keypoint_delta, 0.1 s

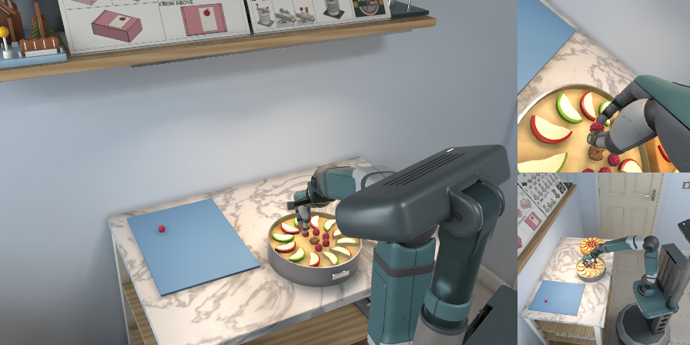R 126 796 1114, -1 100 2, -22 -2 98, 6, tips 15 31 125, 15 61 126, 6 44 72. Base. Camera 894, 1 50 87, 100 -1 0

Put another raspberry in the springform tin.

R501519501498500503499500495t500502499i500498500m500500500 B500500500
